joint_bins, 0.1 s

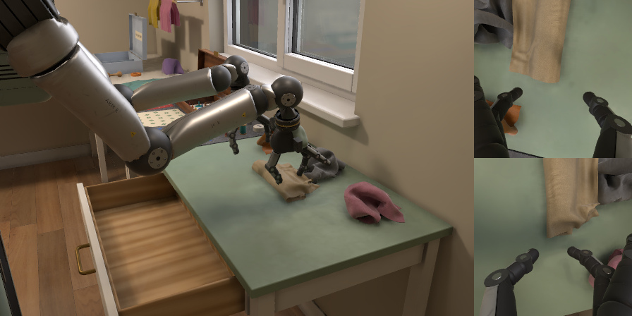R joints 29 -7 -11 78 37 -99 -22, 643 -125 849, 16 14 -98, 99 -3 16, 43, tips 0 -31 145, 23 102 129, 0 30 147, -23 103 129. L joints 31 -8 -10 75 37 -97 -23, 655 122 849, 16 -14 -98, -99 -2 -16, 94, tips 0 57 145, 23 -102 129, 0 -55 147, -23 -101 131. Torso joints 774. Base. Camera 103 -996 1327, 38 84 -39, 91 -41 -1

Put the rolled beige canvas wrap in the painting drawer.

131 125 132 119 127 131 128 108 128 125 128 128 128 128 128 130 128 128 128 128 133 126 131 119 126 130 128 168 128 128 128 128 128 128 128 125 128 128 128 128 128 128 128 128
